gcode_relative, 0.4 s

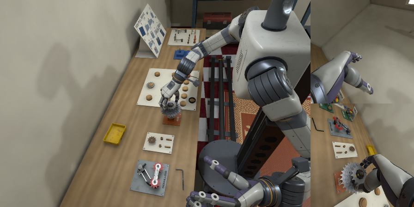R 422 41 122, 4 -1 -100, 71 70 2, 63, tips 15 7 125, 25 86 126, 6 85 126, -10 41 61, -22 40 55. L 257 538 448, 95 -30 14, -24 -91 -35, 96, tips 15 12 123, 21 -106 124, 4 -106 125, -13 -107 122, -28 -104 102. Base. Camera 287 715 890, 21 -64 -74, -97 -21 -9

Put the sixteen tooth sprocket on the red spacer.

T1 G91 G1 X0.1 Y0.1 Z-4.5 A0.0 B0.0 C0.0 S48.6
